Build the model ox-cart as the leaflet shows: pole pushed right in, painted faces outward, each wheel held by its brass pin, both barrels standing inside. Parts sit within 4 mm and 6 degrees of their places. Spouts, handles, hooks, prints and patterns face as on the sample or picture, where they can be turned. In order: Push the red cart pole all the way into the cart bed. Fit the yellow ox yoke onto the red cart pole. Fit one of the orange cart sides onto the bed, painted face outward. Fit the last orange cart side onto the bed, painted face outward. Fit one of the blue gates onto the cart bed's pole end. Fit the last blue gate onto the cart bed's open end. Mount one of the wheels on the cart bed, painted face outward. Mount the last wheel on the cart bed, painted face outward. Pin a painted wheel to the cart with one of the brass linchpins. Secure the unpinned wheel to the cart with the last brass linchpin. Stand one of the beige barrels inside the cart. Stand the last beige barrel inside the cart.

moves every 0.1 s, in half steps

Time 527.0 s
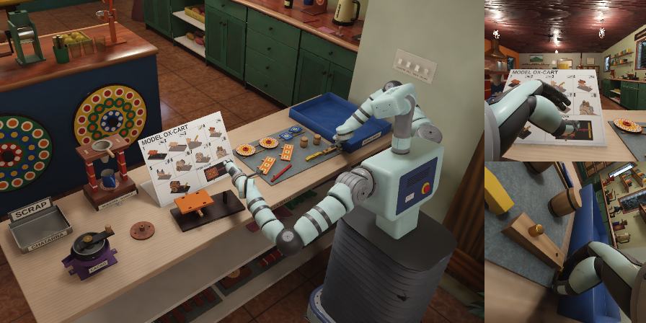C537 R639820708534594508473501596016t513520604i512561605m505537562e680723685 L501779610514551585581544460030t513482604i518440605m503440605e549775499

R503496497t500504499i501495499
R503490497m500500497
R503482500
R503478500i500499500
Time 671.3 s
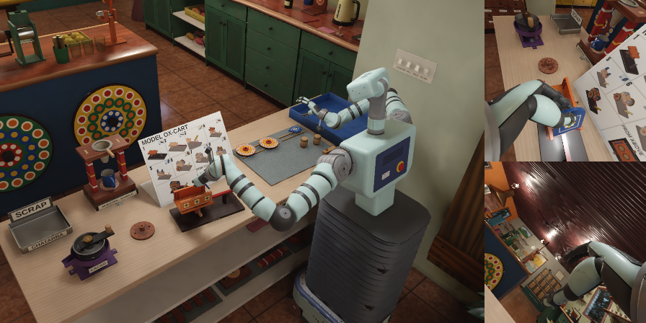C537 R588783746434544561459411521072t513497604i518581605m504581605e692751724 L466775583494560579574449544003t513469605i518454606m504454605e543762515

hold
hold
L504498498502500501500
L503502497504502501500
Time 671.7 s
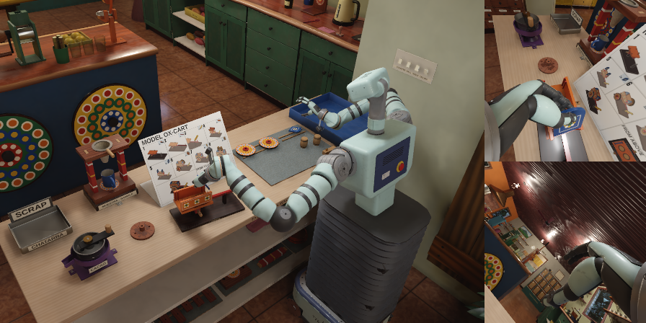C537 R588783746434544561459411521072t513497604i518581605m504581605e692751724 L467776582494560580574449544003t513469605i518454606m504454605e543762515

L503506497
L503506500502500501500
L502502501
L502498501t502493498
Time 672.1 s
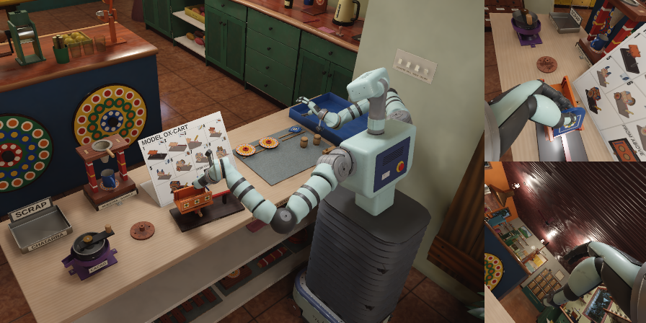C537 R588783746434544561459411521072t513497604i518581605m504581605e692751724 L466777583494559581575449543003t513469605i518454606m504454605e544764515

L504498498505500504500
L505500497509500505500
L504500495505498504500
L503496497498496506500
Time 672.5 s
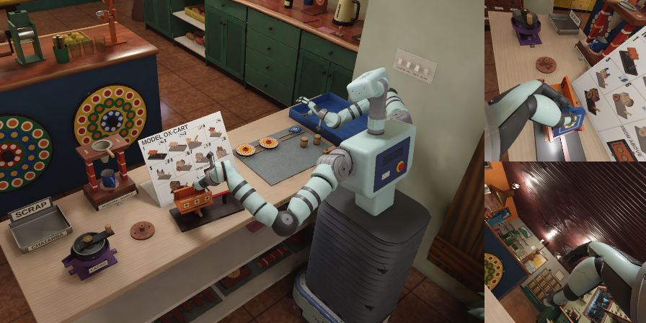C537 R588783746434544561459411521072t513497604i518581605m504581605e692751724 L466778582491556582576450542003t514469605i518454606m504454605e545767514

R503498500 L507494501490496515500
L515492505485496524500
L518492507482498530500
L519492508482500530500
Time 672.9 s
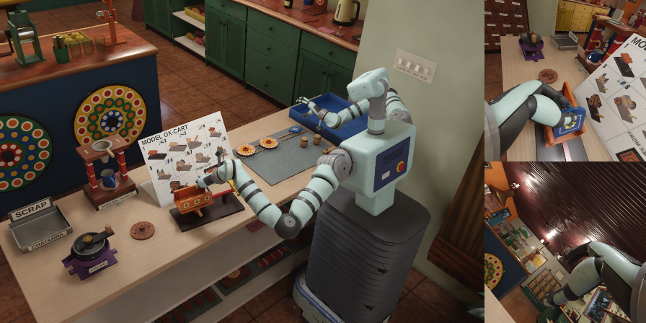C537 R588783746434544561459411521072t513497604i518581605m504581605e692751724 L468777583480562576582467548003t514469605i518454606m504454605e548769513

L519494508482500530500
L518494510484500531500
L519496508484500531500t499493497i499505498
L518498507484500528500
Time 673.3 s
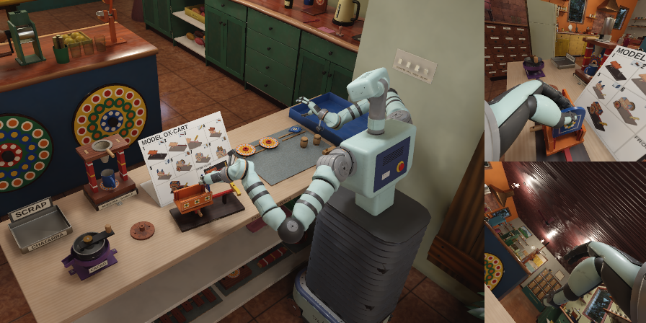C537 R588783746434544561459411521072t513497604i518581605m504581605e692751724 L472776585463565567586497551003t514469605i518454606m504454605e551773512

L512504505493504515500
L504506501500506500500
L501504498501504496500
hold
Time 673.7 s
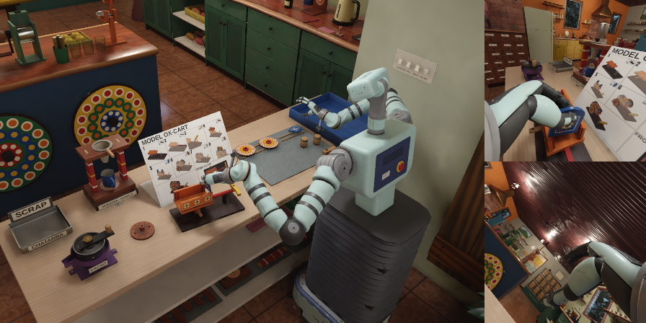C537 R588783746434544561459411521072t513497604i518581605m504581605e692751724 L472778585464565567588500548003t514469604i518454606m504454605e553775512

hold
hold
L501490498
L501482498
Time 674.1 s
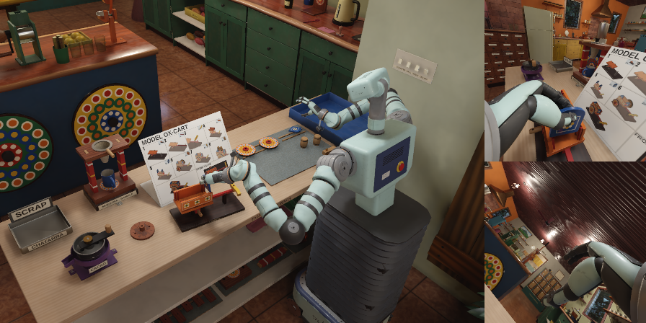C537 R588783746434544561459411521072t513497604i518581605m504581605e692751724 L472777585464565567588499548003t514469604i518454606m504454605e552775512

L503482500
L503486500
L503490500
hold
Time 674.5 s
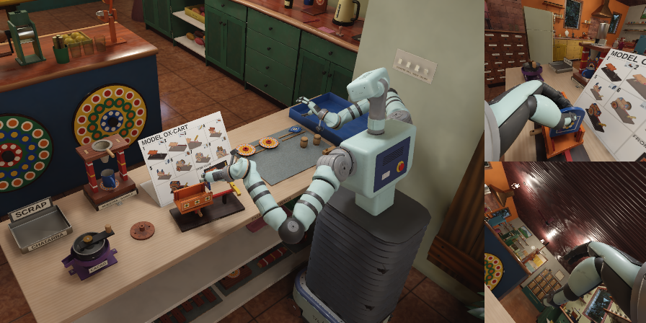C537 R588783746434544561459411521072t513497604i518581605m504581605e692751724 L472775585464565567588499548003t514469604i518454606m504454605e552773512

hold
L503486500
L504478498t499494498
L503474497
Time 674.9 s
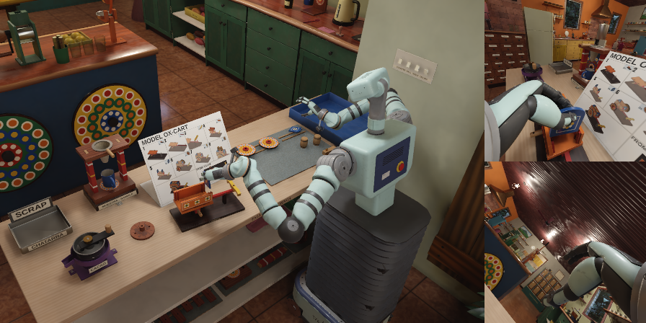C537 R588783746434544561459411521072t513497604i518581605m504581605e692751724 L472772585464565567588499548003t514469604i518454606m504454605e551772512

L501476498
L503482500
L503488500
hold
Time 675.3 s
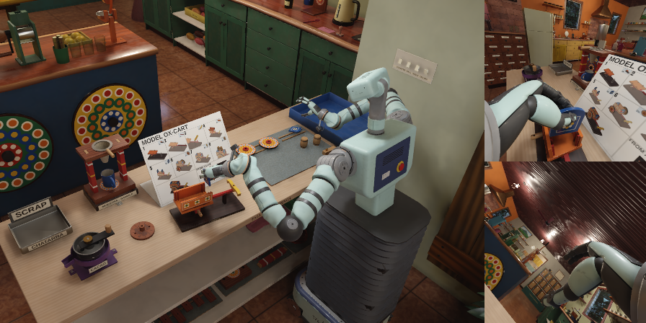C537 R588783746434544561459411521072t513497604i518581605m504581605e692751724 L472769585464565567588499548003t514469604i518454605m504454605e550770512

hold
hold
L503496500 B499500504
B495501516
B490501532
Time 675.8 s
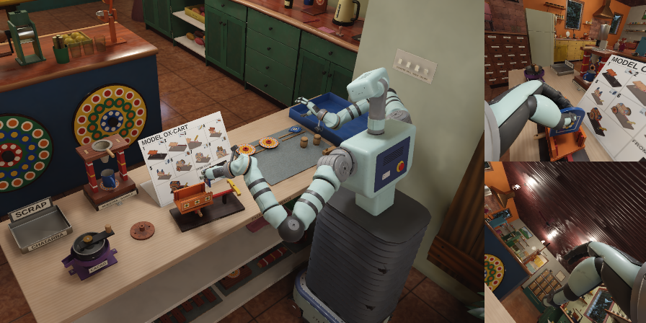C537 R585784744433545559459411520072t513497604i518581605m504581605e690751724 L473769581462565566587500550003t514469604i518454605m504454605e552770509

R502494494500500500500 B486502546
B483502557
B481502564
R503496500 B480502566
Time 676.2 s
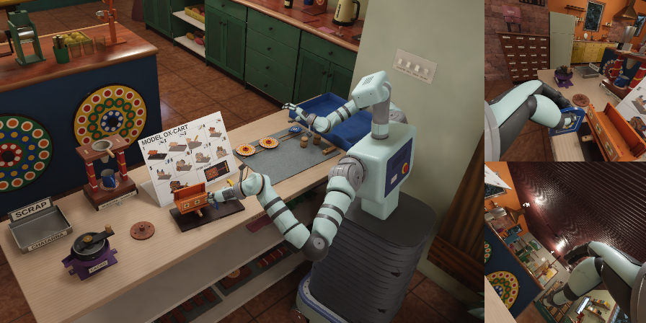C537 R565783725424545547456411513072t513497604i518581605m504581605e672751723 L482769545452565559577499564003t514469604i518454605m504454605e573770488

B481502563
B483502555
B487502544
B491501529
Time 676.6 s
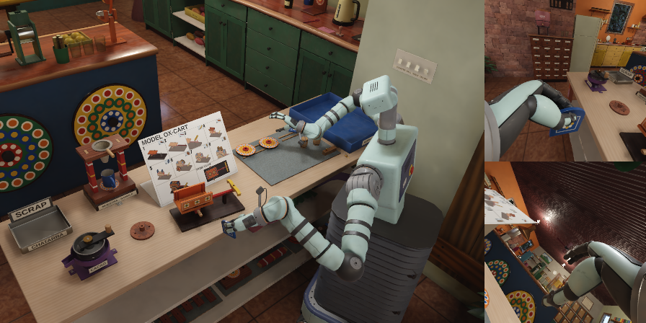C537 R550783704417545535455411506072t513497604i518581605m504581605e654751718 L496769514443565551566499575003t514469604i518454605m504454605e596770470

B496500513
hold
hold
hold
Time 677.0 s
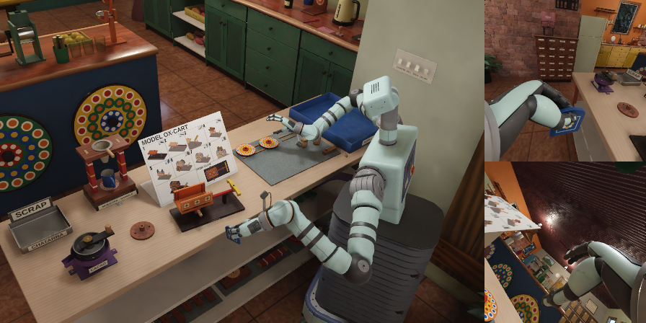C537 R546783699416545531454411505072t513497604i518581605m504581605e652751718 L500769507441565548563500577003t514469604i518454605m504454605e599770468

hold
hold
hold
hold
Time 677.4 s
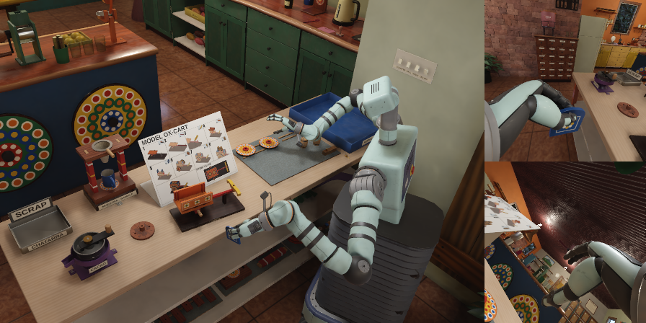C537 R547783699416545531454411504072t513497604i518581605m504581605e652751718 L500769507441565549563499577003t514469604i518454605m504454605e599770468

L502496501
hold
L503494500
L502482504504502498500
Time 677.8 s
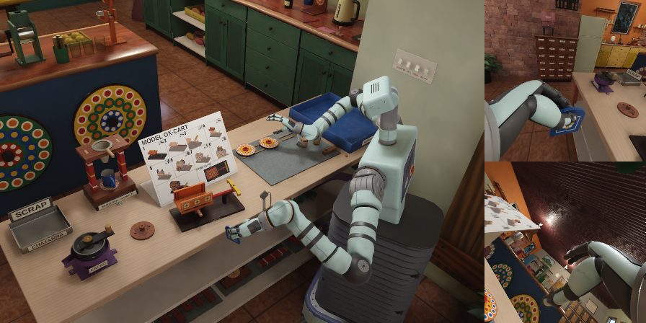C537 R547783699416545531454411504072t513497604i518581605m504581605e652751718 L500769507441565549563499577003t514469604i518454605m504454605e599770468

L498470509511504496500
L486460532518508491500t498494499
L474456562523510488500
L467464579523512488500
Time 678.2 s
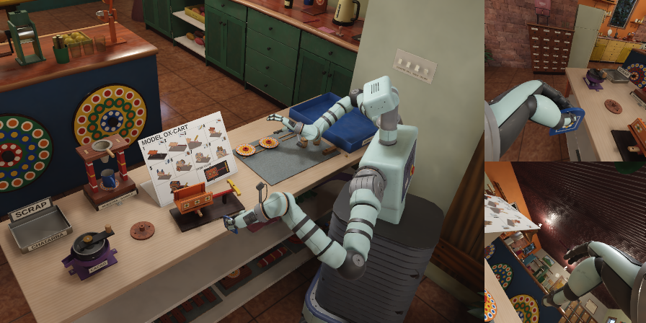C537 R547783699416545531454411504072t513497604i518581605m504581605e652751718 L497763513447562558567488574003t513470605i518454605m504454605e592763468

L463476587523514488500
L462486588520514488500
L463490589519514490500
L462494591516514490500
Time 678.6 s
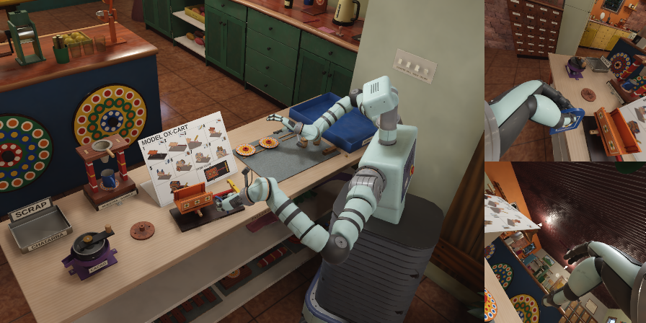C537 R547783699416545531454411505072t513497604i518581605m504581605e652751718 L488758535461555574572469562003t512470605i518455605m504453605e578750473

L463496592513512490500t500493497i500503499
L464498582509510492500e443452546
Re500504500 L464500577508508494500e432530552
L464504585507508495500e426570563
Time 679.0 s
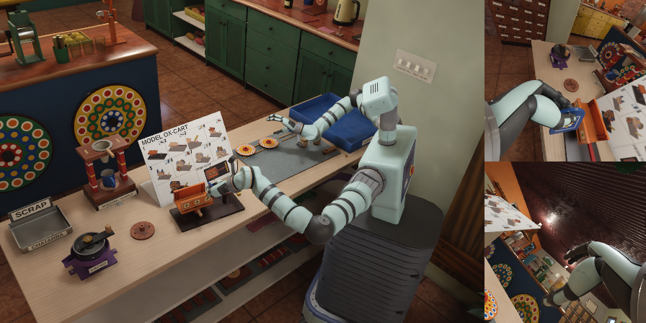C537 R547783699416545531454411505072t513497604i518581605m504581605e652751718 L479759554470551580574459554003t513469604i518454605m504453605e565743483

L463506592504508495500
L465514594503508497500
L466522595501506498500
L472536582500504500500
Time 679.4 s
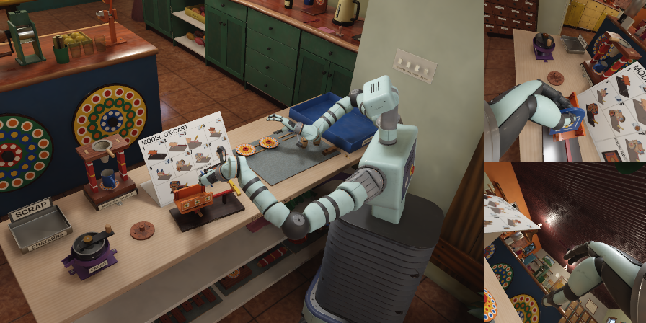C537 R547783699416545531454411504072t513497604i518581605m504581605e652751718 L470762574477550583575455548003t513469604i518454605m504453605e550754500

L479550561
L490550533
L500544513500500500500
L503530503
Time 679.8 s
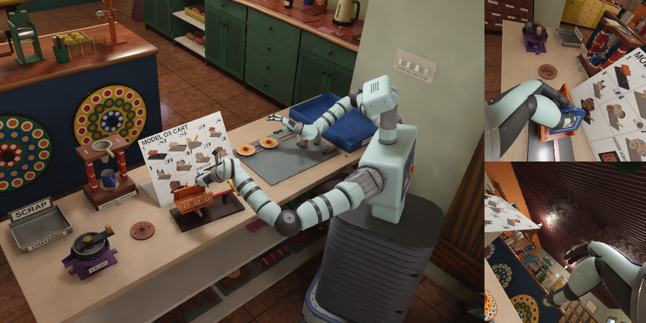C537 R547783699416545531454411505072t513497604i518581605m504581605e652751718 L467773582478551583575455548003t513469604i518454605m504453605e547761507

L503516500
L503506500
L503500500t501494499
hold
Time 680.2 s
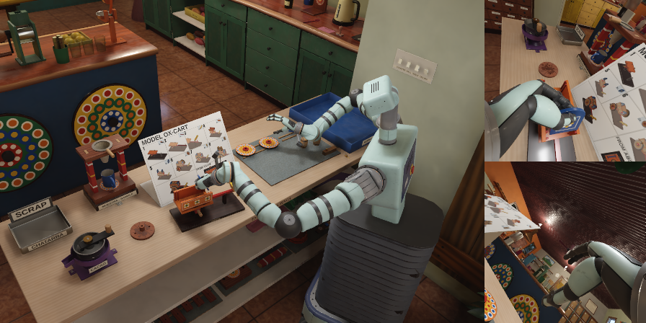C537 R547783699416545531454411505072t513497604i518581605m504581605e652751718 L467776583478551583575455548003t513469604i518454605m504453605e548762507

hold
hold
hold
L503494497504502493500
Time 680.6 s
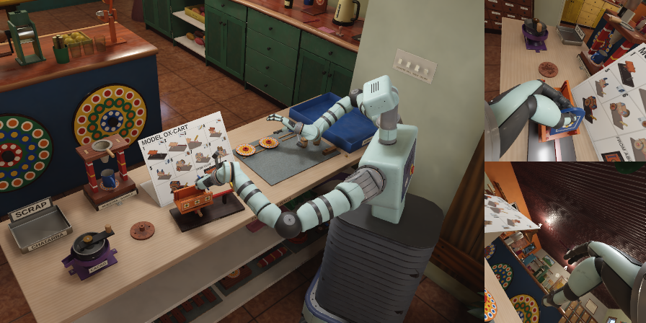C537 R547783699416545531454411505072t513497604i518581605m504581605e652751718 L467776582478551583575455548003t513469605i518454605m504453605e548762507

L502492494510502485500
L508496481512502492500
L516502472512502502500
L514506480507500504500
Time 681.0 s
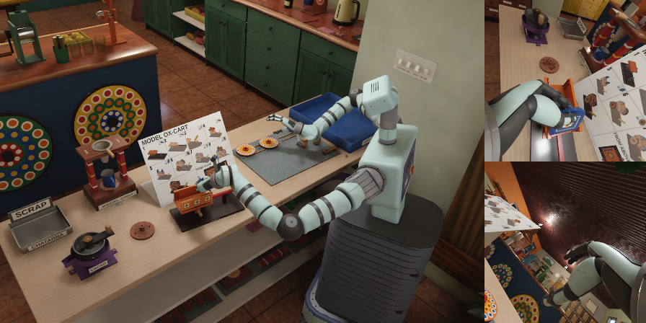C537 R547783699416545531454411505072t513497604i518581605m504581605e652751718 L469776579482545587574447543003t513469605i518454605m504453605e550762503

L506506492
L503504500
L502502501
L502500501
